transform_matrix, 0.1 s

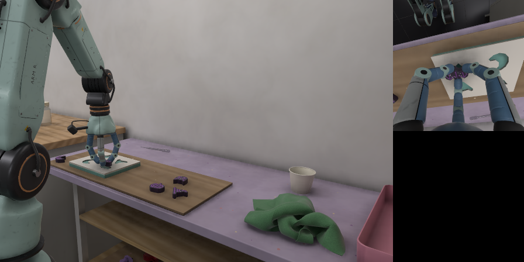R 274 166 49, 1 0 -100, 58 82 1, 22, tips 0 -18 145, 16 8 145, -19 10 146. Camera -215 -677 357, 72 65 -22, 67 -74 1
matrix: -0.816 0.578 0.014 0.274 0.578 0.816 -0.001 0.166 -0.012 0.007 -1.000 0.049; gripper: 0.022; thumb: 0.000 -0.018 0.145; index: 0.016 0.008 0.145; middle: -0.019 0.010 0.146

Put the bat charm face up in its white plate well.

matrix: -0.806 0.592 0.014 0.274 0.592 0.806 -0.001 0.166 -0.012 0.007 -1.000 0.049; gripper: 0.007; thumb: 0.000 -0.017 0.145; index: 0.010 0.007 0.143; middle: -0.012 0.008 0.144
